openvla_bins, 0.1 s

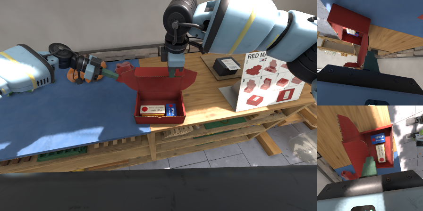R 52 -125 473, 0 44 90, 2 90 -44, 0. L -207 -141 572, 80 23 56, -19 -79 59, 0. Base. Head -1 53. Camera 559, 0 -60 -80

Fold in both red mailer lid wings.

128 131 135 128 128 128 1 128 128 128 128 128 128 1 128 128 128 128 128
